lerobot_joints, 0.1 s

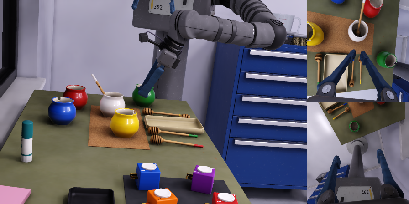R joints 102 19 -71 123 -112 127 -125, 306 -16 333, -1 0 -100, 16 -99 0, 124. L joints 68 32 -72 89 -120 90 -45, 561 51 93, -2 -42 -91, -95 -29 15, 15. Camera 1899 410 452, -93 -23 -27, -26 96 11
{"right_j1.pos": 102.4, "right_j2.pos": 18.7, "right_j3.pos": -71.2, "right_j4.pos": 123.4, "right_j5.pos": -112.1, "right_j6.pos": 127.2, "right_j7.pos": -125.2, "right_grip.pos": 100, "left_j1.pos": 67.7, "left_j2.pos": 31.6, "left_j3.pos": -72.5, "left_j4.pos": 89.5, "left_j5.pos": -119.8, "left_j6.pos": 89.7, "left_j7.pos": -45.1, "left_grip.pos": 12}

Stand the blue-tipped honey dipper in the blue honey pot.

{"right_j1.pos": 102.4, "right_j2.pos": 18.8, "right_j3.pos": -71.2, "right_j4.pos": 123.5, "right_j5.pos": -112.1, "right_j6.pos": 127.1, "right_j7.pos": -125.2, "right_grip.pos": 100, "left_j1.pos": 78.1, "left_j2.pos": 26.9, "left_j3.pos": -87.0, "left_j4.pos": 88.9, "left_j5.pos": -129.2, "left_j6.pos": 104.0, "left_j7.pos": -41.1, "left_grip.pos": 12}
